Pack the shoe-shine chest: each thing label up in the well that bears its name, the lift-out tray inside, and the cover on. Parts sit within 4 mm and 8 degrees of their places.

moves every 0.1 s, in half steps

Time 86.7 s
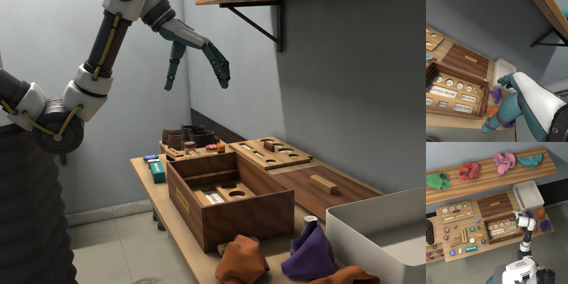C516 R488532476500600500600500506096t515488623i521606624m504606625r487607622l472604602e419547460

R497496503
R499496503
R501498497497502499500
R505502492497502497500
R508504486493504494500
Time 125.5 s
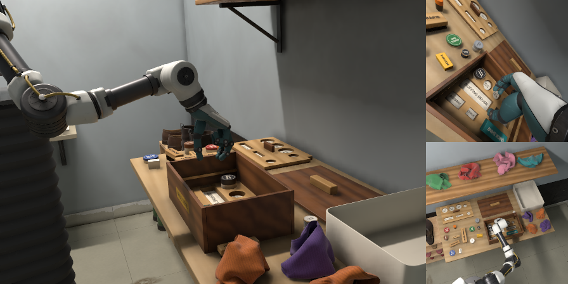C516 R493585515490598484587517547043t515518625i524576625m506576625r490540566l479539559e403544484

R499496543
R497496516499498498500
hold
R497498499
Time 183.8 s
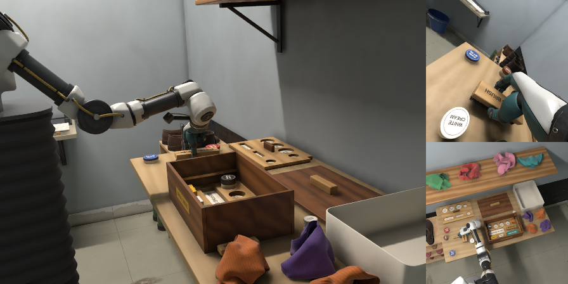C516 R476606594497599513474486596040t515519624i524574625m507574625r490541561l479540556e412560539

R501414485500510500500t501515497r500500497l500500498
R504404475500516500500
R506404464500522500500i499493499m499493498r500501497l500500498
R510412452500528500500
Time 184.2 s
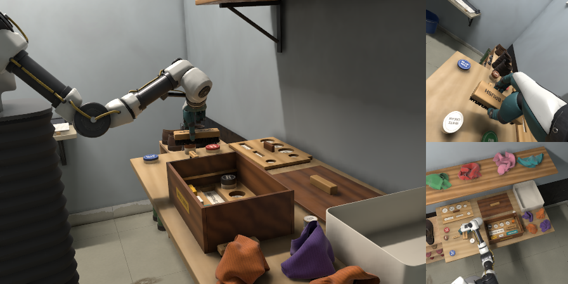C516 R477587588499599513486487598040t515519624i524573626m507574625r490541558l479540553e412561531

R511430445500534500500
R510446441498536501500r499501499l500501498
R510460441498534501500
R511470443500536500500
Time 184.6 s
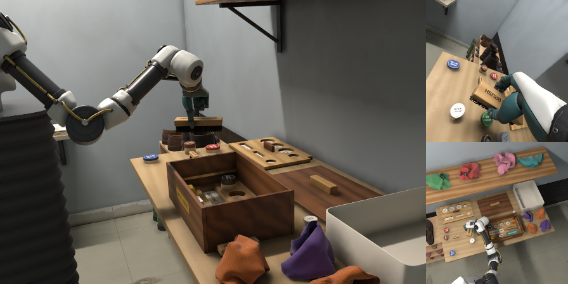C516 R480575575502599512511487599040t515519624i524574626m506574625r490542557l478541551e412561516

R511480443500536500500r500501499
R512484442500536500500
R512490442500536500500
R512494440500536500500
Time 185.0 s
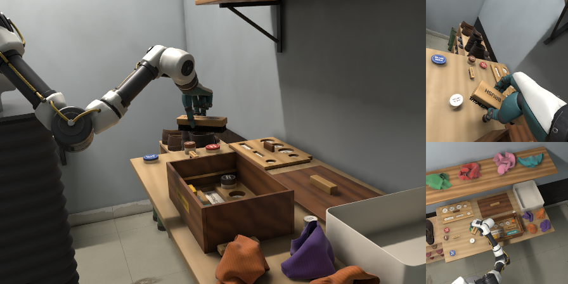C516 R483572564505599512535487593040t515519624i524574626m506574625r490543556l478541551e409559500

R512494440498536501500
R511494443497536499500
R511496443499536498500
R511498443500534500500
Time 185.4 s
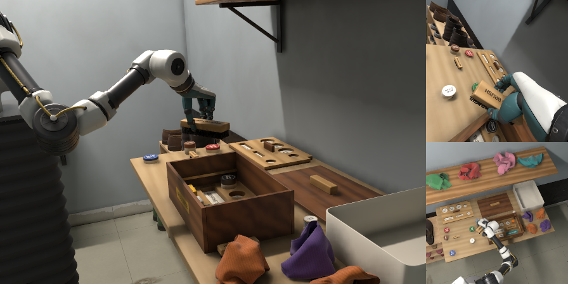C516 R486572549508599509562488578040t515519624i524574626m506574625r490543556l478541551e405555485

R512498442498534501500
R512500442498536501500
R512504442500536500500
R513510444500536500500
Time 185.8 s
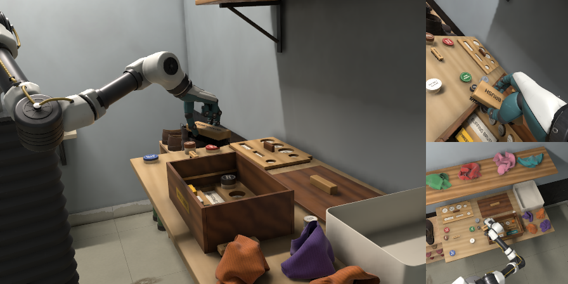C516 R489573536509599507580488559040t515519624i524574626m506574625r490543556l478541551e402547473

R511524445498536501500
R511538445498534501500
R510560453499528498500
R508582465499522498500
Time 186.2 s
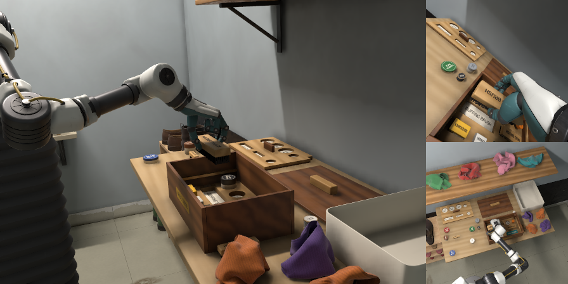C516 R492582524511599504592489537040t515519624i524574626m506574625r490543556l478541551e397547469

R502590482498512501500
R500590496498506501500
R499576503
R497560503
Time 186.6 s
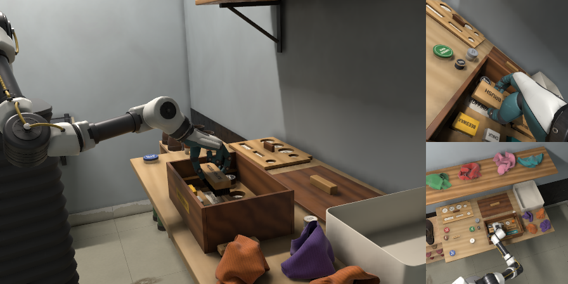C516 R493601521510599503594489531040t515519624i524574626m506574625r490543556l478541551e392559478

R498530501
Rt500515497
hold
hold
